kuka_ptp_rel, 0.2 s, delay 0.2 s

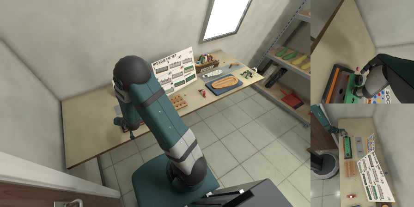R joints -23 39 136 -42 -48, 492 171 870, 47 -28 -84, 51 86 0, 28, tips 15 17 124, 15 77 125, 6 43 74. Torso joints 676. Base. Head -23 52. Camera 9 144 1621, 57 -24 -79, -38 -92 0

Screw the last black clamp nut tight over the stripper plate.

PTP_REL {A1 0.04, A2 0.04, A3 0.01, A4 -0.05, A5 -0.02}
GRIP(23.3)
SET_thumb({thumb_x 0.1, thumb_y 5.0, thumb_z 0.0})
SET_index({index_x 0.0, index_y -3.9, index_z 0.0})
